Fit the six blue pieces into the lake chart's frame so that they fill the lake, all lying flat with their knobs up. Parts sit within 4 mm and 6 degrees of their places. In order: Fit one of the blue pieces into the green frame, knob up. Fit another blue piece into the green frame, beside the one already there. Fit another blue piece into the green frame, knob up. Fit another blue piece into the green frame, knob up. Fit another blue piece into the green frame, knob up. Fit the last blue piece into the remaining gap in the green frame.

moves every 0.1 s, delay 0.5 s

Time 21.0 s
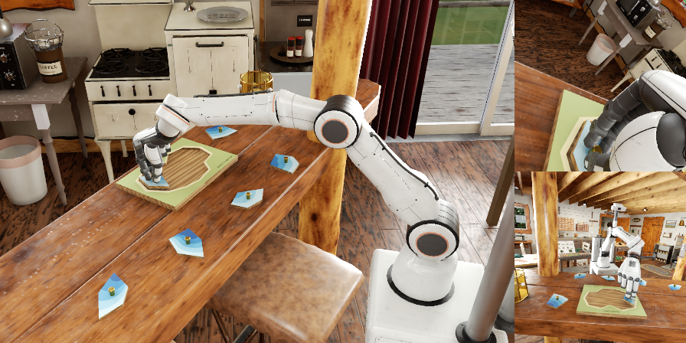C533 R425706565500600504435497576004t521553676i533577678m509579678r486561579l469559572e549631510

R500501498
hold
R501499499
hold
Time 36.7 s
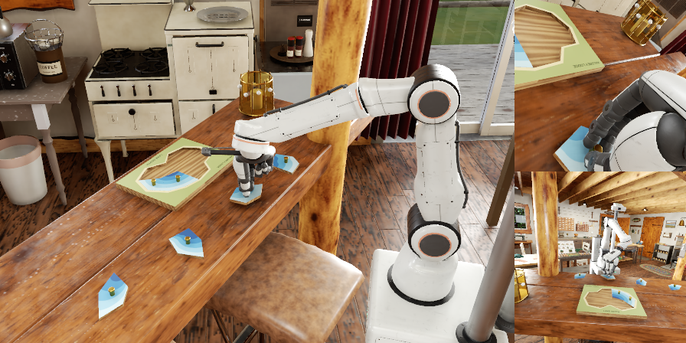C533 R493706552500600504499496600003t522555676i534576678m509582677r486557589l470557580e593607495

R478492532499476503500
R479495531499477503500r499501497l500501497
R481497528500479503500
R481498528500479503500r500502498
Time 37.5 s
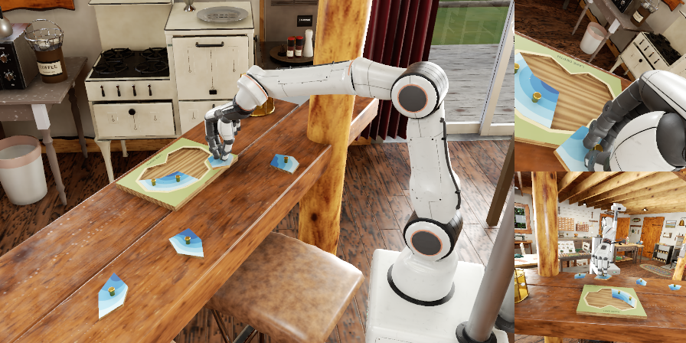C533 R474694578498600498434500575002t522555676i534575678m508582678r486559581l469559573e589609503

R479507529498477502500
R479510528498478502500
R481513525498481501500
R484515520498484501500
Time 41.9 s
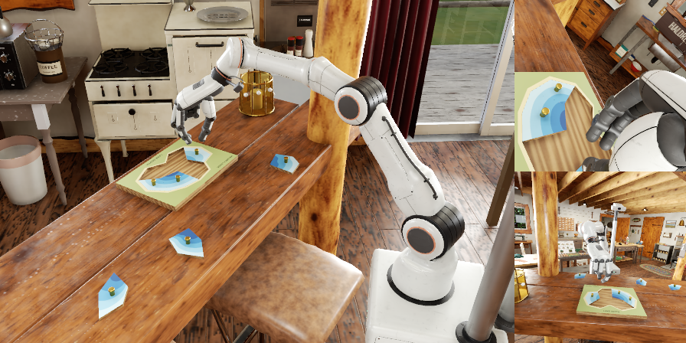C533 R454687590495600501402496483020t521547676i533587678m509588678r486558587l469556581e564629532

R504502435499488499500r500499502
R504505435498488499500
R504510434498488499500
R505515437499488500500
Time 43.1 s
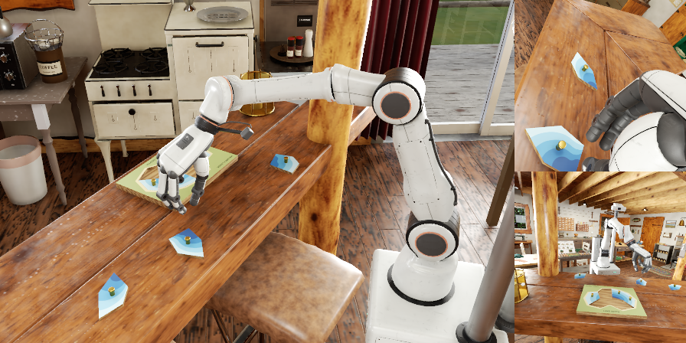C533 R457695507497600500424498435020t521546676i533587678m509588678r486557594l470556584e578612501

hold
hold
R501499500
hold
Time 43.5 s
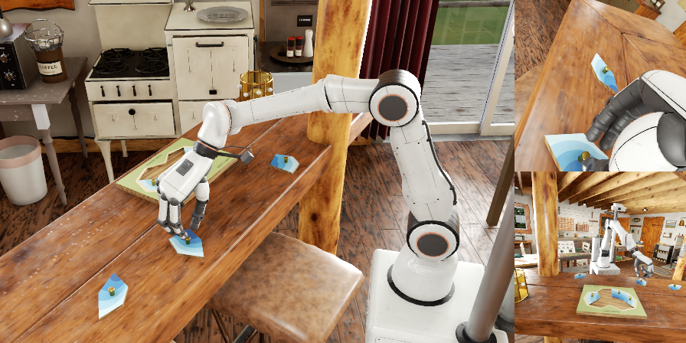C533 R458704503498600498426497433020t521546676i533587678m509588678r486557594l470556584e576613501

R501503500
R502510500
R502515500
R501514500
R501510500t500504500i500494500m500495500
R501506500500500500500
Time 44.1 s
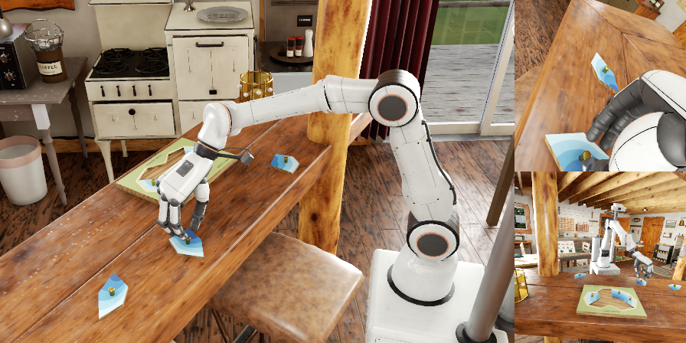C533 R458704503497600498426496433020t521546676i533587678m509588678r486557594l470556584e576613501

R501503500i500494500m500495500
R501502500t500504501i500494500m500495500
Rt500504500i500494500m500495500
Rt500505500i500498499m500495500
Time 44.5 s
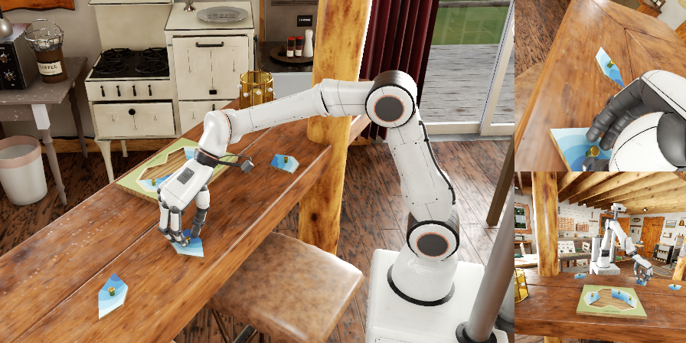C533 R458710503497600498426497433020t521546676i533587678m509588678r486557594l470556584e574613502

Rt500507499m500500499
Rt500504499
Rt500505498i499494499m500497498r500500499
Rt500508497i499491498m500493498r500500496l500500497
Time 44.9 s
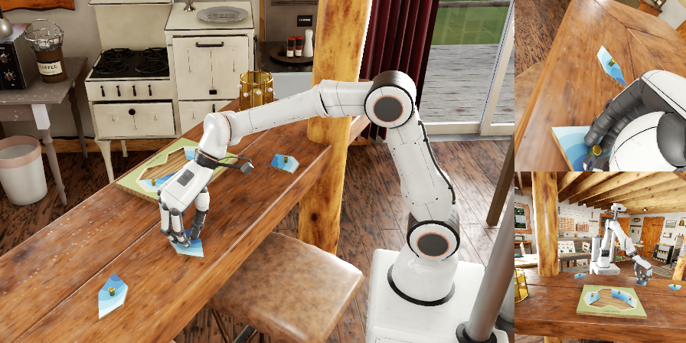C533 R458711503498600498426497433010t522550677i534580679m509581678r486557594l470556584e573614502

Rt501512496i498490497m500491497l501500496
R501497501r500500496
R501490502500501500500i498494498r500500496l501501496
R498479508500505500500t501513496m500494497r500501496
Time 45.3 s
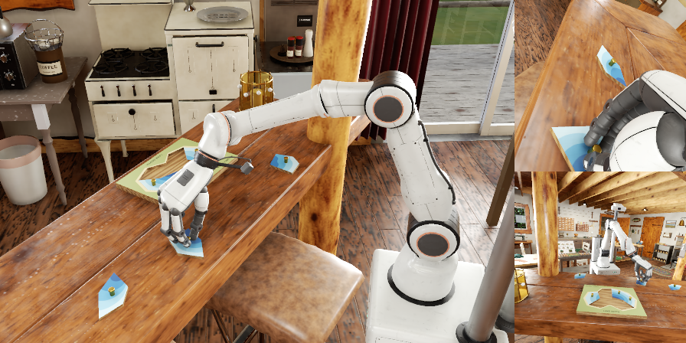C533 R458711503498600498426497433006t522553677i534580678m509581678r486557594l470556584e573614502

R494470518501511501500r500501496l501501497
R489469530501517501500r500501496l500501497
R484473540501523501500
R482480546501526501500r500501496l500501497
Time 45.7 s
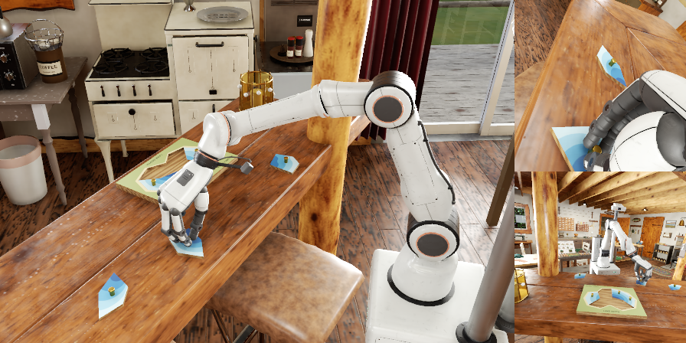C533 R458710503498600498425497433003t521553676i534576678m509578678r486557589l470556580e574613502

R481485547502527501500
R480489548503528501500r499501497l500501497
R480492549503529501500
R480496548503528501500r499502498
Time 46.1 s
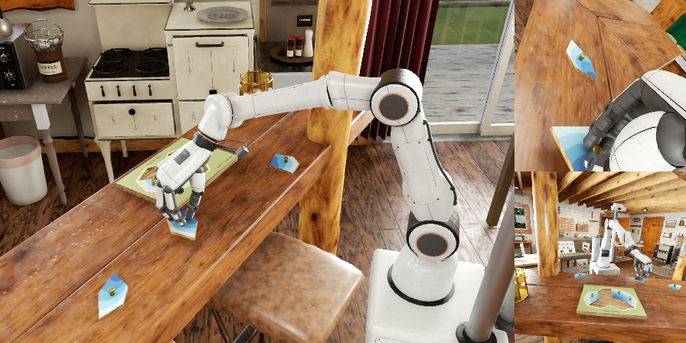C533 R452698515497600500411497454004t522553676i534577678m509578678r486558584l470558576e577612502

R480497548503528501500
R480500547503528501500
R480502549504528501500
R479505548504528500500
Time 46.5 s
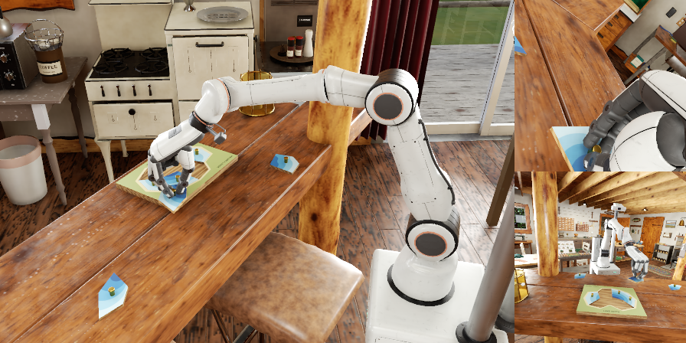C533 R445693534497600502401498488004t522553676i534577678m509578678r486559581l469559573e575613504

R479508549504529500500
R480513546504527499500
R483517540503523499500
R488518529503517500500
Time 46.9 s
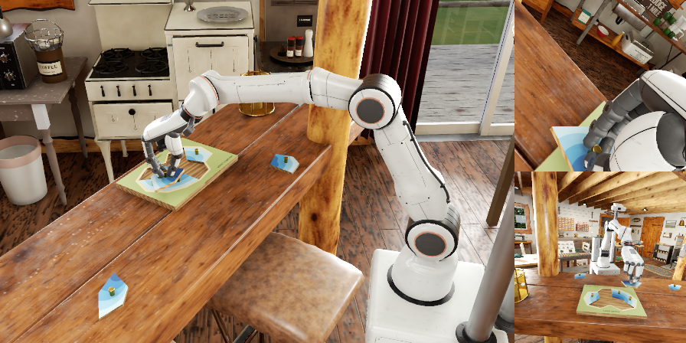C533 R435693557499600505406497535004t522553676i534577678m509578678r485560579l469559572e564620509

R494517516503509500500
R498511506502504500500
hold
R501501500
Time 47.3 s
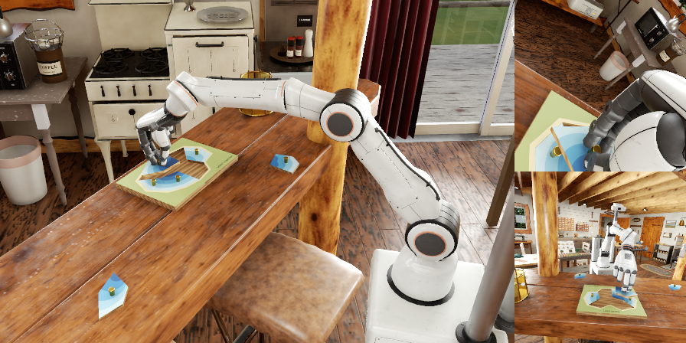C533 R428697575503600507424498565004t522553676i534577678m509578678r485560579l469559572e553629513

hold
hold
hold
R500500500500498499500
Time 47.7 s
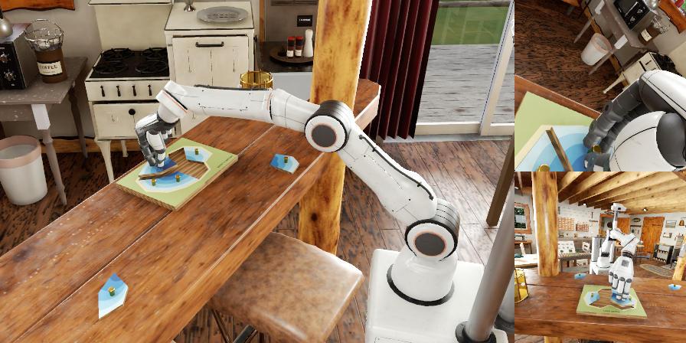C533 R425703581504600508433497574004t522553676i534577678m509578678r485560579l469559572e545638516

R500501501500497499500
R500502501
R501501500
R501502500
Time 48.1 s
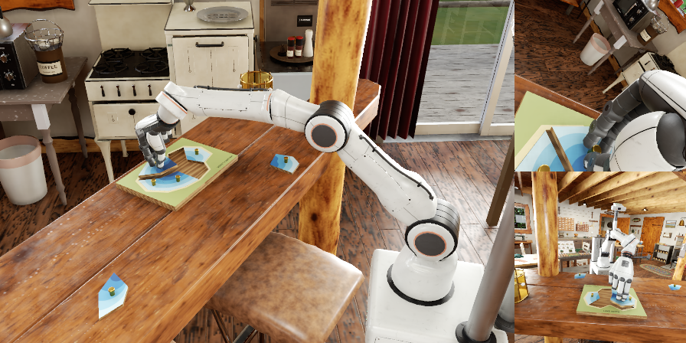C533 R425703581504600509433496574004t522553676i534577678m509578678r485560579l469559572e545638516

R501503500
R500502498
R499501497
R500502497499500501500
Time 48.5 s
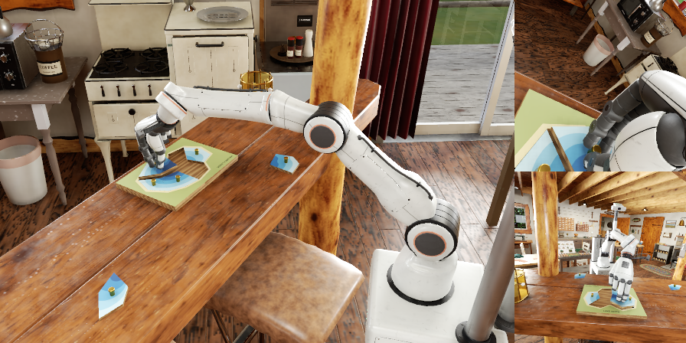C533 R424704582505600509431497572004t522553676i534577678m509578678r485560579l469559572e544639517

R501503500498500502500
R502504501497500503500
R502504501496500503500
R502503502497500503500
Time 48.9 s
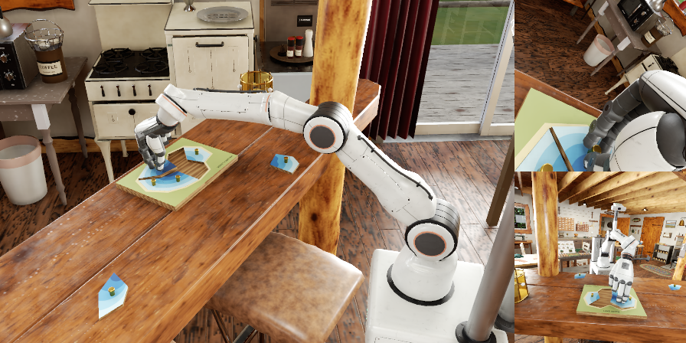C533 R424706581505600509431497572004t522553676i534577678m509578678r485560579l469559572e544639517

R501503502498500503500
R501502501
hold
hold
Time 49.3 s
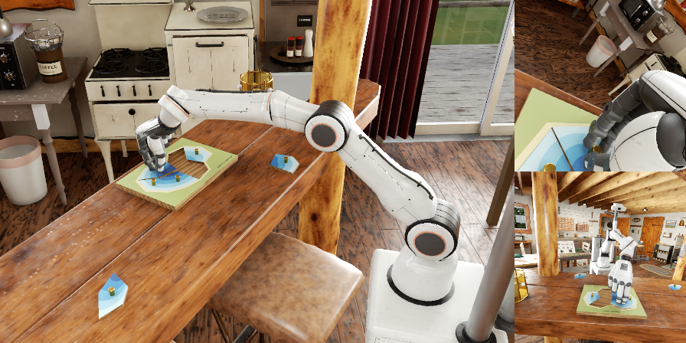C533 R424708581501600505431498573003t521553676i534576678m509578678r485560579l469559572e545638518

Rt501507498i499498499m500497499
R500499500t500501500i500500501m500499500
Rt500499500i500501500m500501500
R501497500t500499500i500502500m500502500
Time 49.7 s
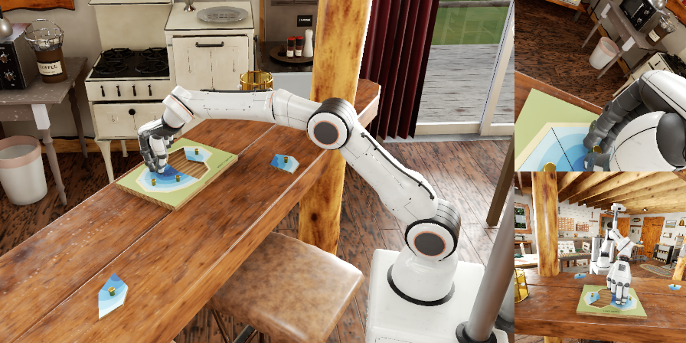C533 R424708582499600503431497573004t521552677i534576678m509578678r485560579l469559572e546637518

R502491500t500499500i500503500m500503500
R504483500t500498500i500503500m500503500
R511470502499498500500t500494500i500509500m500507500r500500504l501498504
R521460504499496500500t500496499r500498505l500498504
R536457507500494500500r500498510l501498508
R548461508500491500500l501498506
R556468510500489500500l501500504
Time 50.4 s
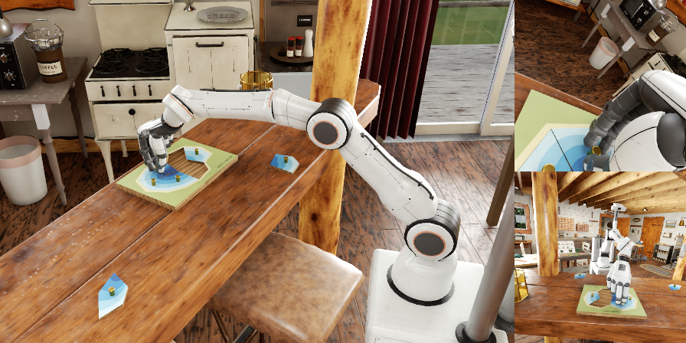C533 R424706582499600503431497573009t521550677i534579679m509581678r485560579l469559572e547636518

R559476511500489500500r500500503l500500502
R562483511499489499500r500500503l500500503
R564488511499488499500
R565493512499488499500r500499502l501500502
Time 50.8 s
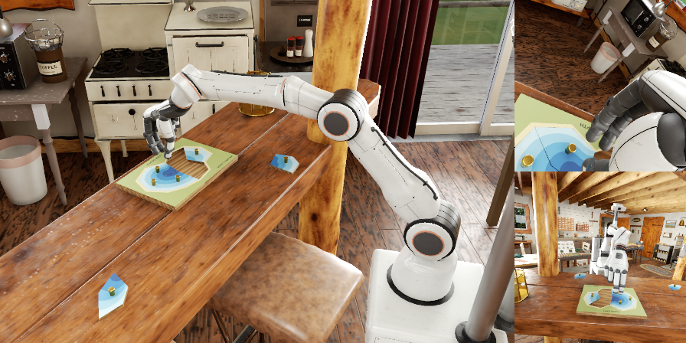C533 R435691584499600503426497567021t521545676i534587678m509587678r486558587l469557579e560625517

R564497512499488499500l501500501
R564502512499488499500
R565505511499488499500
R565510511499488499500
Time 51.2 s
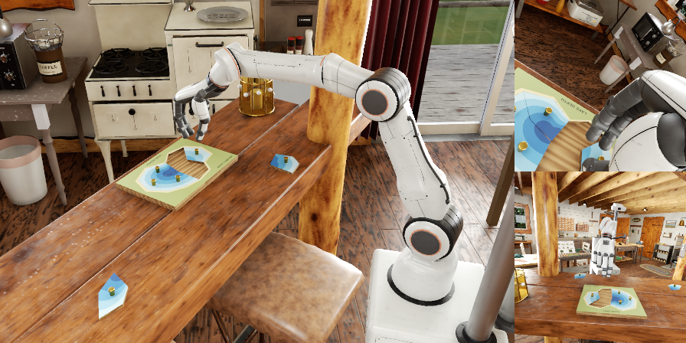C533 R461681588497600503416496554021t521545676i534587678m509587678r486558592l469556583e580613512

R563515512499488499500
R560523511499489499500
R557530510499489499500
R544536508499491499500
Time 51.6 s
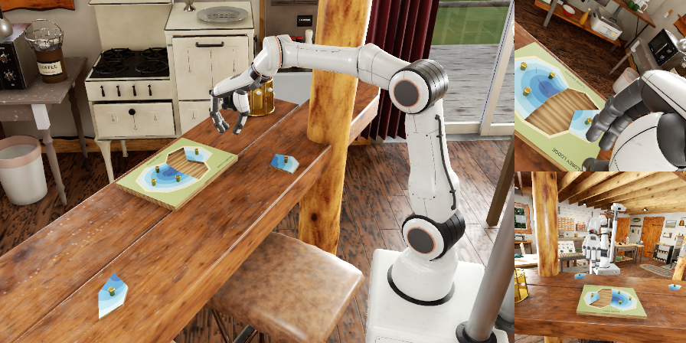C533 R488681593496600503408496538021t521545676i534587678m509587678r486557593l470556584e594608507

R532538506499494498500
R517531503499497498500
R507521501
R502510500
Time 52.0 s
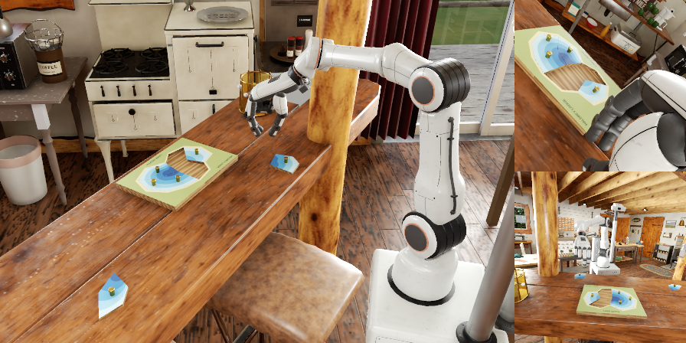C533 R511687597495600502403495524021t521545676i534587678m509587678r486557593l470556584e600607505

R500503499
hold
hold
R500506499
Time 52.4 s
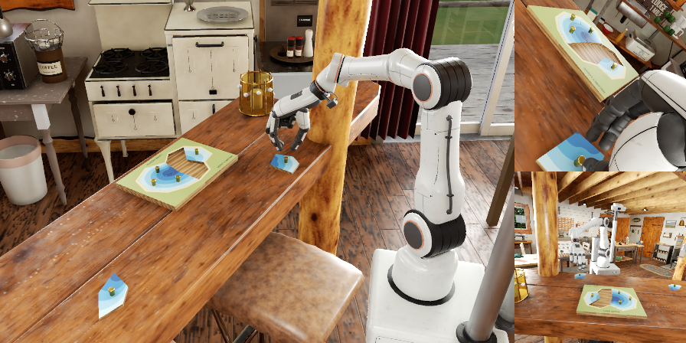C533 R525701599495600501401495514021t521545676i534587678m509587678r486557593l470556584e601608509

R500514499
R500516499
R500513500t500501500i500496499m500497500
R500509499t500503500i500494499m500495500
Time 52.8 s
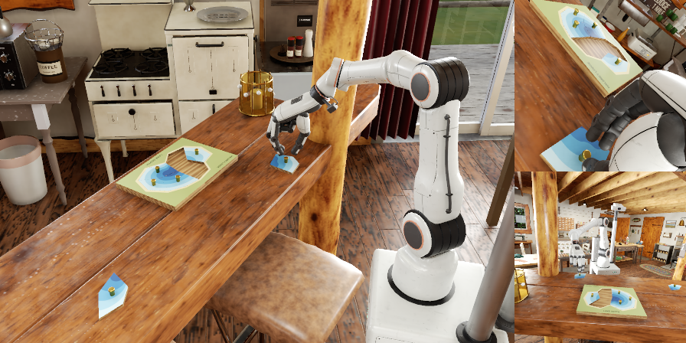C533 R526704599496600501401496514021t521545676i534587678m509587678r486557593l470556584e600608510

R500505499t500503501i500494500
R500501499t500503500i500496500m500495500
Rt500504500i500496500m500495500
Rt500505500i500495500m499500500
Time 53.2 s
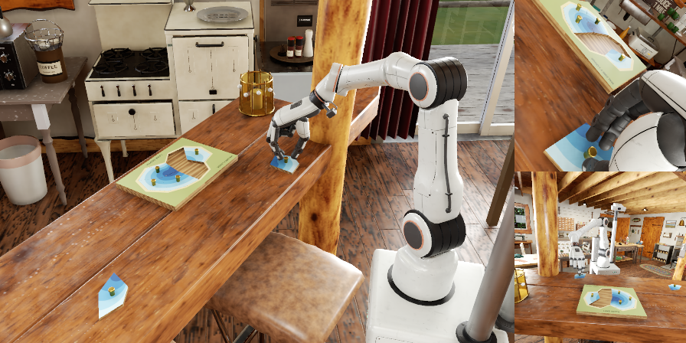C533 R526709599496600500401496514021t521545676i534587678m509587678r486557593l470556584e600608511

Ri499500500
Rt500505500i500501500
Rt500506500
Rt500506500m501500500
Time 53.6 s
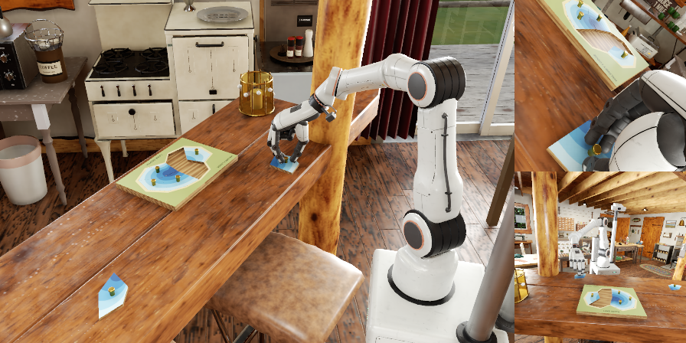C533 R525711599497600501401496514013t521548677i534581678m509582678r486557593l470556584e599609512

Rt500504500
R500500499t500505498i499496499m500497499
R499494499t501509496i499494498m499495497r500500496l501500497
R496485499t501512495i498492497m499493497
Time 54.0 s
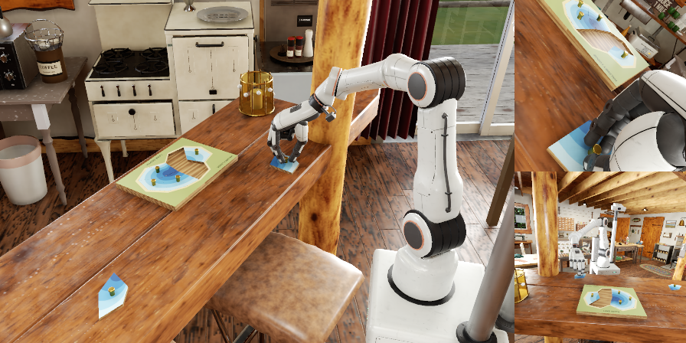C533 R525711599497600501401497514009t521552677i534581678m508583678r486557593l470556584e599609512

R486473497501500500500r500500496l501501496
R473467494r500500496l501501496
R458469491501499500500i499495498r500500496
R446475489502499501500r500501496l500501497
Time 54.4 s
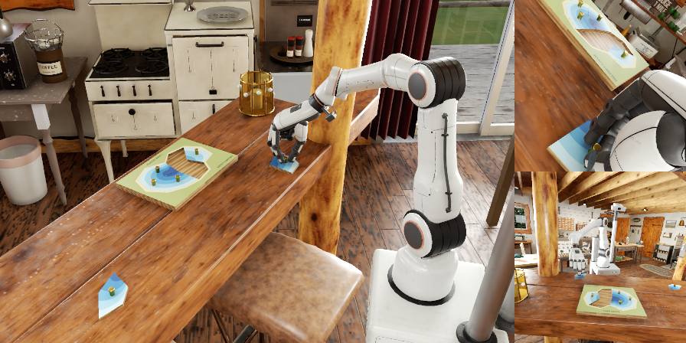C533 R526711599497600501401497514006t521554677i534581678m509583678r486557593l470556584e599609512

R440483487r500501496l500501497
R439490487502500501500
R438495488503500502500r500501496l500501497
R437499487
